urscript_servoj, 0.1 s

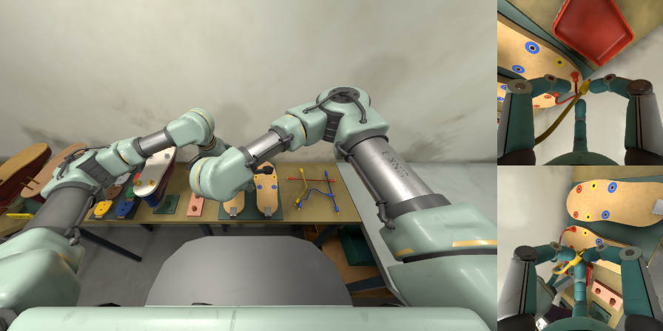R joints 94 0 -101 122 113 -140 20, 440 21 155, 64 -17 -75, -67 36 -65, 11, tips 0 -16 132, 11 6 132, -11 7 132. L joints 69 32 -70 109 95 -111 1, 541 112 101, 33 -11 -94, 26 96 -2, 29, tips 0 22 132, 20 -11 133, -19 -11 132. Torso joints 369. Base. Head 0 49. Camera 105 2 580, 66 0 -75, 0 -100 0
servoj([1.6401, -0.0042, -1.7686, 2.1377, 1.9716, -2.4487, 0.3450]) # right
rq_move(235) # right
set_thumb([0.000, -0.016, 0.132]) # right
set_index([0.011, 0.006, 0.132]) # right
set_middle([-0.011, 0.007, 0.132]) # right
servoj([1.2061, 0.5579, -1.2170, 1.9021, 1.6666, -1.9431, 0.0207]) # left
rq_move(203) # left
set_thumb([0.000, 0.022, 0.132]) # left
set_index([0.020, -0.011, 0.133]) # left
set_middle([-0.019, -0.011, 0.132]) # left
set_torso([0.369])
set_base([0.000, 0.000, 0.0000])
set_head([0.0008, 0.8493])

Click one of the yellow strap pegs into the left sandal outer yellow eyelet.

servoj([1.6399, -0.0033, -1.7685, 2.1389, 1.9709, -2.4488, 0.3454]) # right
rq_move(255) # right
set_thumb([0.000, -0.010, 0.128]) # right
set_index([0.010, 0.003, 0.131]) # right
set_middle([-0.010, 0.003, 0.131]) # right
servoj([1.2241, 0.5325, -1.2623, 1.8812, 1.6532, -1.9854, 0.0904]) # left
rq_move(219) # left
set_thumb([0.000, 0.018, 0.132]) # left
set_index([0.016, -0.008, 0.133]) # left
set_middle([-0.016, -0.009, 0.132]) # left
set_base([0.000, 0.000, -0.0001])
